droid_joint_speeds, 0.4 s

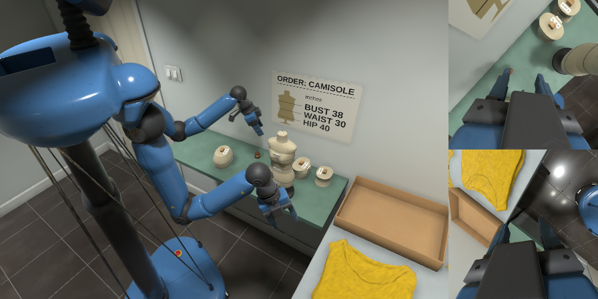R joints 40 0 131 0 -109 76, 375 -464 1023, 29 -24 -93, -84 40 -36, 62. L joints -21 29 91 1 -96 -15, 634 3 1037, 38 -16 -91, -56 -82 -9, 55. Torso joints 747. Base. Camera -30 -875 1778, 36 70 -61, 84 -53 -10

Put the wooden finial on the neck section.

[0.00, 0.00, 0.00, 0.00, 0.00, 0.00, 0.34, 0.15, -0.20, -0.40, -0.02, 0.58, 0.50, 0.42, 0.000, 0.000, 0.000, 0.000]
